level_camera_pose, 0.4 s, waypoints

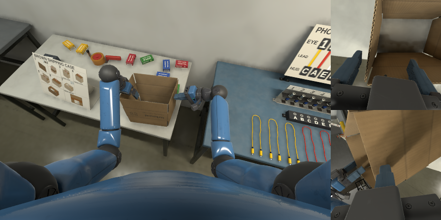R 62 685 455, -80 53 27, 51 85 -17, 0. L -200 672 465, 9 96 26, 95 0 -32, 94. Base. Head 0 61. Camera 1738, 0 88 48, 100 0 0
R515671364420553527551585483000 L450668366509596526595500468094 B500500500 E500500

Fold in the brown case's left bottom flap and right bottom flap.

R509672365424560525557580482000 L457669365509596526595500469094 E501500
